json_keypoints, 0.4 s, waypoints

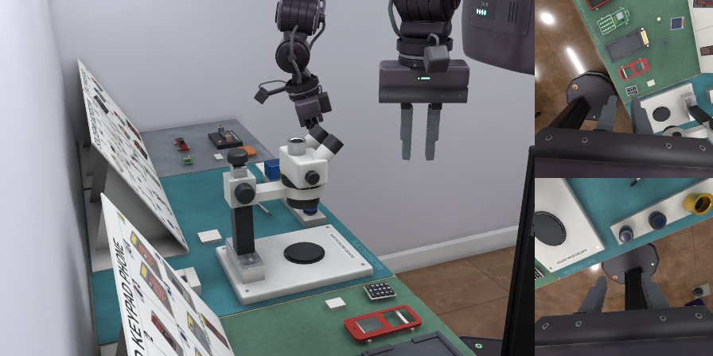R 437 -139 171, -22 10 -97, -34 -94 -2, 50. L 465 268 311, -1 0 -100, 88 -47 0, 20. Base. Camera 888 914 595, -28 -88 -39, -95 32 -4
{"right": {"points": [464.2, -151.8, 287.4, 449.0, -106.6, 171.9, 425.5, -172.2, 170.4]}, "left": {"points": [465.8, 268.5, 430.7, 482.8, 258.6, 310.6, 447.5, 277.6, 310.7]}, "base": [0.0, 0.0, 0.000]}

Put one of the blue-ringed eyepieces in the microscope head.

{"right": {"points": [507.0, -182.8, 188.8, 484.9, -130.6, 77.5, 450.4, -191.2, 77.8]}, "left": {"points": [466.0, 268.5, 430.7, 482.9, 258.5, 310.7, 447.6, 277.5, 310.8]}, "base": [-0.1, 0.0, 0.000]}
